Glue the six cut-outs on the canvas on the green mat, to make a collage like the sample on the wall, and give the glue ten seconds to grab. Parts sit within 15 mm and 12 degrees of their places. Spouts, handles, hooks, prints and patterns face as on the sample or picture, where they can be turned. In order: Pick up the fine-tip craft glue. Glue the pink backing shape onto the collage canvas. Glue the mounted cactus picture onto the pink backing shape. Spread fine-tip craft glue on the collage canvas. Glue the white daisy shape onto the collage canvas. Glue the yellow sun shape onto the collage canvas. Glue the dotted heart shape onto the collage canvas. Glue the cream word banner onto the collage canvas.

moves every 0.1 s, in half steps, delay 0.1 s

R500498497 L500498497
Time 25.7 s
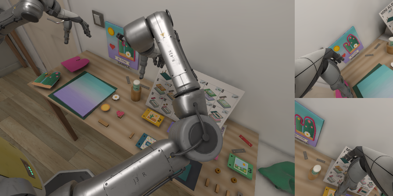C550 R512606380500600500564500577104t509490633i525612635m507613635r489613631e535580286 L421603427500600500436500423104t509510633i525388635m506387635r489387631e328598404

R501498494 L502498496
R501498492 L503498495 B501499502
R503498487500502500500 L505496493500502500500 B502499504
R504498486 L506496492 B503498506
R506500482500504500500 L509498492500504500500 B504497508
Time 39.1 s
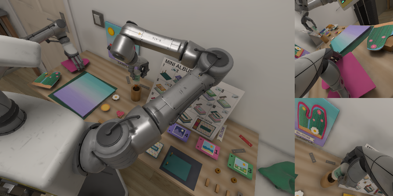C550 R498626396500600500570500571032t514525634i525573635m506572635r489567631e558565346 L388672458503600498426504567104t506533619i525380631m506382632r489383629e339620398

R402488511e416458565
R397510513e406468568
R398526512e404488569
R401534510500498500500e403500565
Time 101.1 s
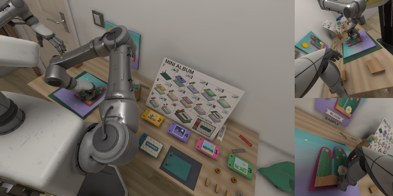C550 R432670386501600499589500546019t515525622i518573624m507548569r489545562e481578380 L365639449500600500404500529104t507523626i525375626m506374627r489374623e310608382

Rt499496500i499506500m500499504r500499504
Rt499493501i499509499m500500506r500499506
Rm500499508r500499506
Rt500497500m500500506r500499505
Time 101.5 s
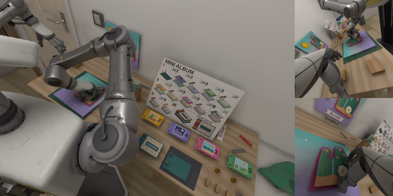C550 R432670386501600499589500546028t515520623i517580623m507547574r489544566e481578380 L365639449500600500404500529104t507523626i525375626m506374627r489374623e310608382

Rt500500499m500500504r500499504
R502496496
R508486494m500500501
R515476490m500500501
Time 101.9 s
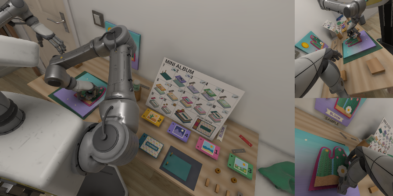C550 R432670386501600499589500546030t514519622i517583623m507547579r489543571e481578380 L365639449500600500404500529104t507523626i525375626m506374627r489374623e310608382

R524478485501490502500
R529488481500478500500
R530494480500470500500
R531496482500466500500
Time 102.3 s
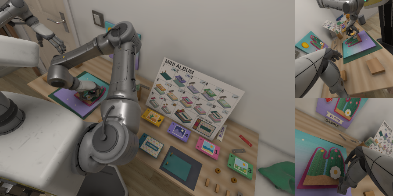C550 R437666383500600499583500555030t514519622i517583623m507547580r489543571e486573380 L365639449500600500404500529104t507523626i525375626m506374627r489374623e310608382

R535498479500464500500
R536500478500464500500
R539500478500464500500
R540500477500464500500
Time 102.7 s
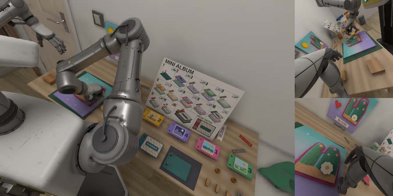C550 R444666379500600499566500575030t514519622i517583623m507547580r489543571e493569378 L365639449500600500404500529104t507523626i525375626m506374627r489374623e310608382

R536500478500464500500
R532502479500464500500
R527502483500468500500
R524500482500470500500
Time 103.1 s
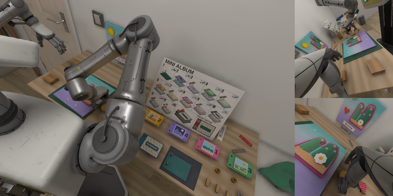C550 R451667375500600500544500590030t514519622i517583623m507547580r489543571e502565376 L365639449500600500404500529104t507523626i525375626m506374627r489374623e310608382

R526502484500482500500
R527504483
R518504487
hold
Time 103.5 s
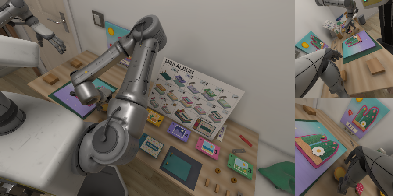C550 R456667372500600500533500594030t514519622i517583623m507547580r489543571e508564375 L365639449500600500404500529104t507523626i525375626m506374627r489374623e310608382

hold
hold
R502508499
R502518499502498499500
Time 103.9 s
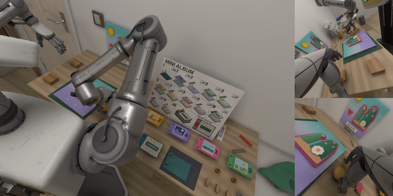C550 R456668372500600500534500594030t514519622i517583623m507547580r489543571e509564375 L365639449500600500404500529104t507523626i525375626m506374627r489374623e310608382

R502522499
R502520499
R502518499
R502514499
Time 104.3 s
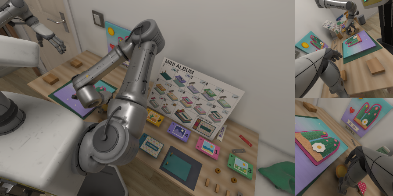C550 R457673372501600500533500594030t514519622i517583623m507547580r489543571e507569377 L365639449500600500404500529104t507523626i525375626m506374627r489374623e310608382

hold
hold
hold
R500500497t500503500i500497500
Rt501505500i501495500
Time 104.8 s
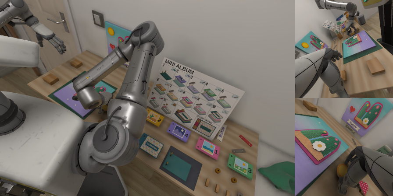C550 R457674372501600500533500594030t514519622i517582623m507547580r489543571e507570377 L365639449500600500404500529104t507523626i525375626m506374627r489374623e310608382

hold
Rt500498500i500500501
Rt500501500i500498500m500500499r500500499
Rt500503500i500495499m500500496r500500497
hold
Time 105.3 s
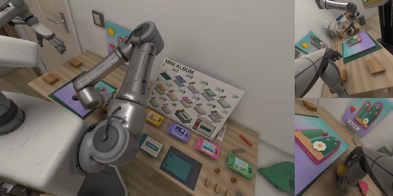C550 R457674372501600500533500594026t515521622i517579624m507547579r489543570e507570377 L365639449500600500404500529104t507523626i525375626m506374627r489374623e310608382

Rt500505499i501494499m500500497r500500497
Rt500505499m500500497r500500497
Rm500500497r500500497
Rm500500497r500500497
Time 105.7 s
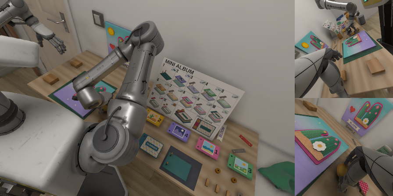C550 R457674372501600500533500594025t515521622i517578623m507547574r489543566e507570377 L365639449500600500404500529104t507523626i525375626m506374627r489374623e310608382

R502496496m500500497r500501497
R502490496
R500480500t500505499m500501498r500501499
R497468503m500501498r500502499
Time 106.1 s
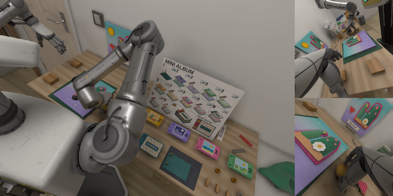C550 R457673372501600500533500594025t515521622i517578624m507547571r489544563e507569377 L365639449500600500404500529104t507523626i525375626m506374627r489374623e310608382

R485466520
R469472544
R454480564
R446490576e474494503
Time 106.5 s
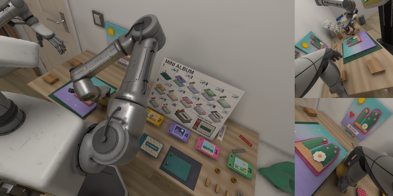C550 R452667379501600500533500594026t515521622i517578624m507548569r489546562e507564375 L365639449500600500404500529104t507523626i525375626m506374627r489374623e310608382

R441496583
R440498584
R440498584
R441498583
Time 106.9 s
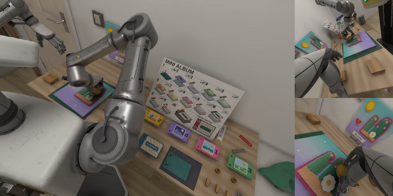C550 R437666399501600499533500594026t515521622i517578624m507548569r489546562e498565377 L365639449500600500404500529104t507523626i525375626m506374627r489374623e310608382

R440498584
R440500584
R444502580
R451506569503500503500
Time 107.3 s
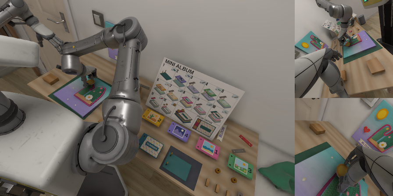C550 R426666415501600499533500594026t515521622i517578624m507548569r489546562e491569378 L365639449500600500404500529104t507523626i525375626m506374627r489374623e310608382

R461512556
R472520539
R484524521
R495522507
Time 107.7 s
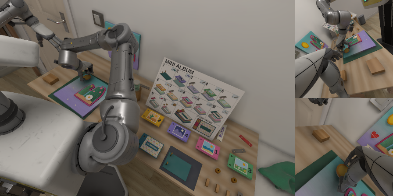C550 R418669426500600499533501594026t515521622i517578624m507548569r489546562e483575380 L365639449500600500404500529104t507523626i525375626m506374627r489374623e310608382

R500514500
hold
hold
hold
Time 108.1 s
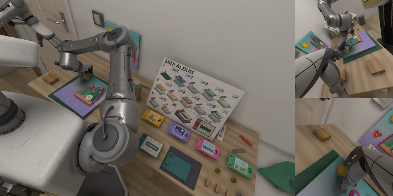C550 R417672427500600500533500594026t515521622i517578624m507548569r489546562e482578380 L365639449500600500404500529104t507523626i525375626m506374627r489374623e310608382

Rt500503499i500498499
Rt500500501i500499500
Rt500499500i500501500
hold
Rt500498500i500502500
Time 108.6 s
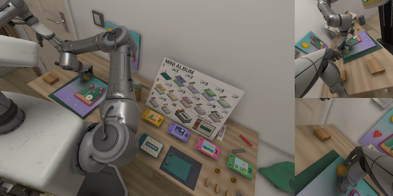C550 R417672427500600500533500594026t515521623i517578624m507548569r489546562e482578380 L365639449500600500404500529104t507523626i525375626m506374627r489374623e310608382

Rt499497501i499504500m500499504r500499504
Rt500499500m500500506r500499505
Rm500500507r500499506
R503490495m500500506r500499505
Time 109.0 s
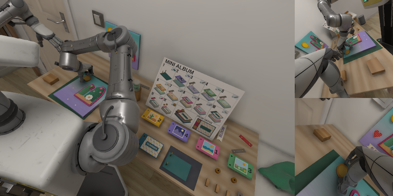C550 R417672427500600500533500594030t514518623i516582624m507547573r489545565e482578380 L365639449500600500404500529104t507523626i525375626m506374627r489374623e310608382

R505476493r500499504
R514468483500496500500m500500503r500499502
R528472468500490500500
R541480455500482500500
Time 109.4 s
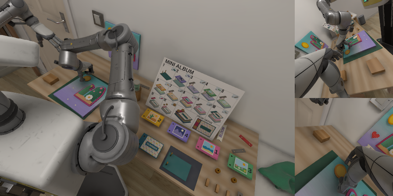C550 R419668425500600500532500595030t515519622i516582624m507547579r489544571e484575380 L365639449500600500404500529104t507523626i525375626m506374627r489374623e310608382

R549488446500472500500
R555494438500466500500
R565498431499464498500
R568498425499464498500
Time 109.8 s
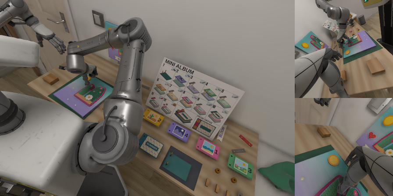C550 R428666415500600501514499599030t515519622i516582624m507547580r489544571e497568378 L365639449500600500404500529104t507523626i525375626m506374627r489374623e310608382

R567500424497464500500
R569502424497464500500
R569502424497464500500
R568500425499464498500
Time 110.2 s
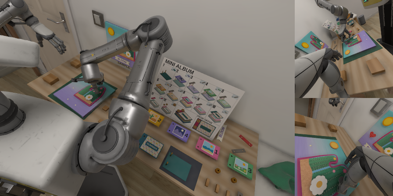C550 R445666397500600500483500599030t515519622i516582624m507547580r489544571e521562370 L365639449500600500404500529104t507523626i525375626m506374627r489374623e310608382

R568500425499466498500e576482457
R568500422498466501500e578482450
R568500422498464501500
R568502425499464498500
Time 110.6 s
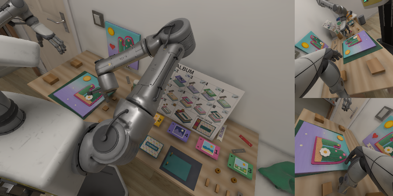C550 R457666384500600501461499592030t515519622i516582624m507547580r489544571e534560363 L365639449500600500404500529104t507523626i525375626m506374627r489374623e310607382

R565502431499464498500
R555502438497466500500e569492432
R547502447497470500500e561498436
R538502458499478498500e549504449
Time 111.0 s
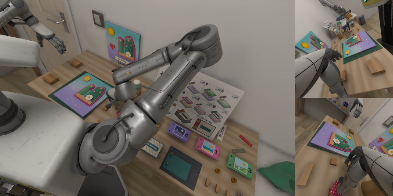C550 R472667368500600500436500577030t515519622i516582624m507547580r489544571e554558346 L365639449500600500404500529104t507523626i525375626m506374627r489374623e310608382

R528502468500490500500e542514460
R519504479e529516473
R509504489e512508490
hold
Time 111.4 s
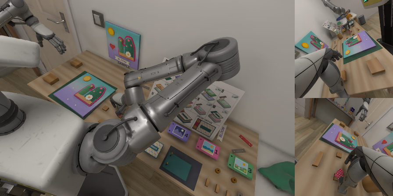C550 R477667362500600500431500572030t515519622i516582624m507547580r489544571e561560339 L365639449500600500404500529104t507523626i525375626m506374627r489374623e310608382

hold
hold
R502508499i500499500e504514505
R502518499t500503500i500496499m500500498r500500499e509530505
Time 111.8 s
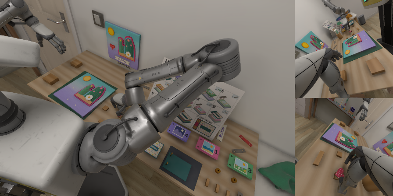C550 R477668362500600500431500572030t515519622i516582624m507547580r489544571e560560339 L365639449500600500404500529104t507523626i525375626m506374627r489374623e310608382

R502522499t500501500i500499500m500499500r500500501e509538505
R502522499t500501500i500498500r500500501e509536505
R502518499t500504499i501496499m500500498r500500498e507528505
R502514499t500498500i500500499m500501500r499500500e499518506
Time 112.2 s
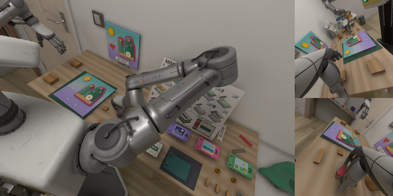C550 R477672363500600500431500572027t515521622i517580623m507547580r489543571e563567340 L365639449500600500404500529104t507523626i525375626m506374627r489374623e310607382

Rt500499500i500502500m500500501r500500501e500508503
R500502497r500500501
hold
hold
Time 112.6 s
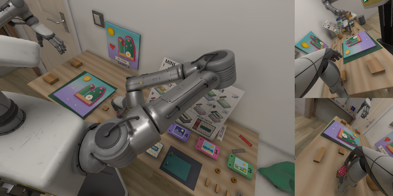C550 R477674363500600500431500572027t515520622i517580623m507547580r489543571e563570340 L365639449500600500404500529104t507523626i525375626m506374627r489374623e310607382

Rt500502500i500499500
Rt501505500i500496500
hold
Rt501504500i501496500
Rt501504500i501496500
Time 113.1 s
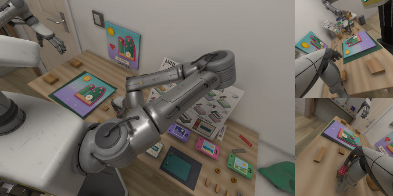C550 R477674363500600500431500572022t515524622i517577623m507547580r489543571e563570340 L365639449500600500404500529104t507523626i525375626m506374627r489374623e310607382

Rt501504500i501496500
Rt500499500i499500500
Rt500503499i500497499m500500499r500500499
Rt500505499i500496499m500500496r500500497
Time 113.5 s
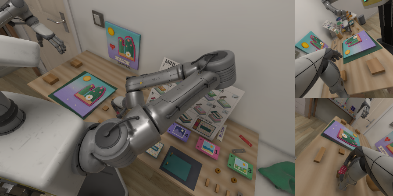C550 R477674363500600500431500572018t516526622i518575623m507547580r489543571e563570340 L365639449500600500404500529104t507523626i525375626m506374627r489374623e310607382

Rt500505499r500500497
Ri501495499m500500496r500500497
Rt500505499m500500497r500500497
Rt500505499m500500497r500500497
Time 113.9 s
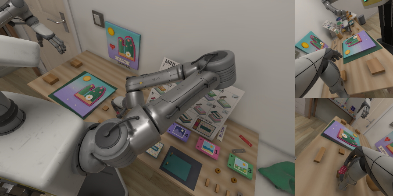C550 R477674363500600500431500572018t516526622i517575624m507547576r489544568e563570340 L365639449500600500404500529104t507523626i525375626m506374627r489374623e310607382

Rt500505499m500500497r500501497
R500492497
R500484497t500505499m500500497r500501498
R497474500
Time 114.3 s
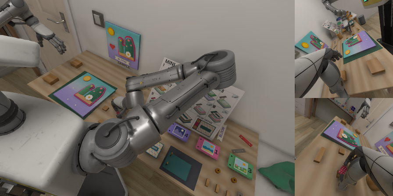C550 R477673363500600500431500572018t516526622i518575624m507547572r489545564e563568340 L365639449500600500404500529104t507523626i525375626m506374627r489374623e310607382

R488468505t500505499m500501498r500501498
R467470517500504500500
R443476532500508500500
R424486543500512500500
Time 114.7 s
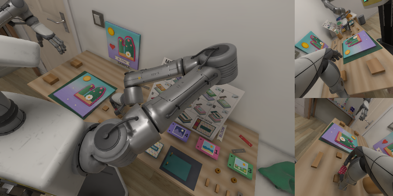C550 R474668364500600500432500573019t516526622i518575624m507548570r489546562e560564342 L365639449500600500404500529104t507523626i525375626m506374627r489374623e310607382

R415494548500514500500e423514585
R410498549500514500500
R410496549501512502500
R412498547503512500500
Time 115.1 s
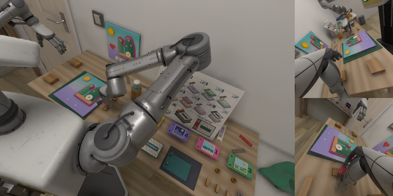C550 R456666375501600499439501579019t516526622i518575624m507548570r489546562e544566359 L365639450500600500404500529104t507523626i525375626m506374627r489374623e310608382

R412498547503512500500
R412498547501514502500e409514550
R413498549501514502500
R412498550503512500500
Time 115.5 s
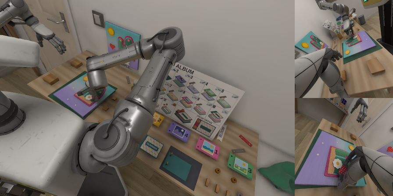C550 R437666385501600499447501585019t516526622i518575624m507548570r489546562e525570371 L365639449500600500404500529104t507523626i525375626m506374627r489374623e310607382

R412498550503512500500
R413498549501512502500
R415500548501514502500
R425504544503514500500
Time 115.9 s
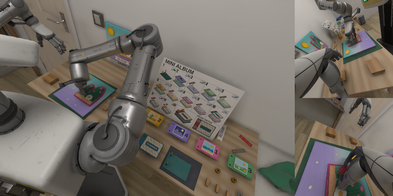C550 R418666396501600499455502589019t516526622i518575624m507548570r489546562e505573378 L365639449500600500404500529104t507523626i525375626m506374627r489374623e310607382

R435508538504512502500
R453516528
R470522517501502502500
R488522507
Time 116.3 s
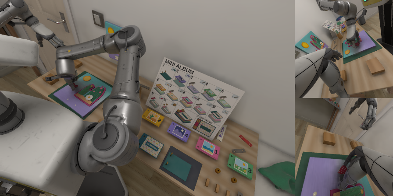C550 R403668404501600499463501593019t516526622i518575624m507548570r489546562e490577380 L365639449500600500404500529104t507523626i525375626m506374627r489374623e310607382

R498516501
R502508499
hold
hold
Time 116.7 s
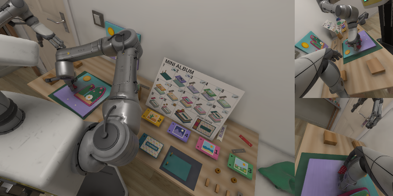C550 R401672406501600499463501593019t516526622i518575624m507548570r489546562e488581381 L365639449500600500404500529104t507523626i525375626m506374627r489374623e310607382

hold
hold
hold
R503496497
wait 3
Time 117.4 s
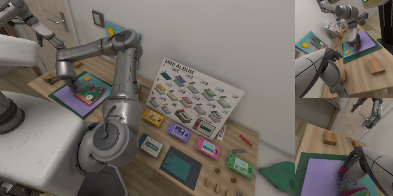C550 R401672406501600499463501593019t516526622i518575624m507548570r489546562e488580381 L365639449500600500404500529104t507523626i525375626m506374627r489374623e310607382

Rt500502500i500497499
Rt500499500i500499500
Ri500501500
Rt500499500
Rt500498500i500503500m500500502r500499501
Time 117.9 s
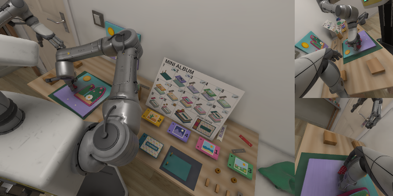C550 R401672406501600499463501593019t516526622i518575624m507548570r489546562e488580381 L365639449500600500404500529104t507523626i525375626m506374627r489374623e310607382

Rt499495500i499505500m500499506r500498505
Rm500499507r500499506
Rm500500506r500499506
Rm500500504r500500504
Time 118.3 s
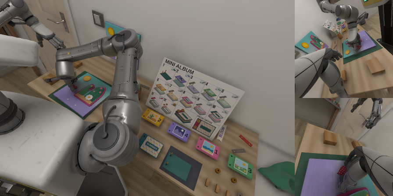C550 R401672406501600499463501593026t515521622i517580624m507547576r489544567e488580381 L365639449500600500404500529104t507523626i525375626m506374627r489374623e310607382

Rm500500503r500500503
Rr500500502
hold
hold
R502480499
